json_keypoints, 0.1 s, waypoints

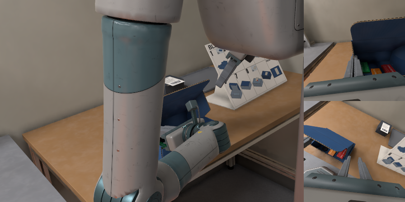R 474 -254 998, 53 15 -84, 40 -91 8, 30. L 485 19 902, 96 9 -26, 11 -99 6, 2. Base. Camera -343 500 1402, 80 -46 -38, -53 -84 -10
{"right": {"points": [410.7, -271.9, 1098.3, 463.9, -230.9, 995.8, 483.7, -276.4, 999.9]}, "left": {"points": [369.9, 8.4, 933.5, 486.4, 8.7, 902.6, 484.0, 30.3, 901.3]}, "base": [0.0, 0.0, 0.000]}

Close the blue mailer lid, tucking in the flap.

{"right": {"points": [466.9, -261.2, 1158.9, 481.0, -216.0, 1043.2, 532.5, -262.1, 1052.5]}, "left": {"points": [370.4, 9.5, 935.5, 486.4, 10.4, 903.0, 484.2, 30.3, 901.9]}, "base": [0.1, 0.6, -0.001]}
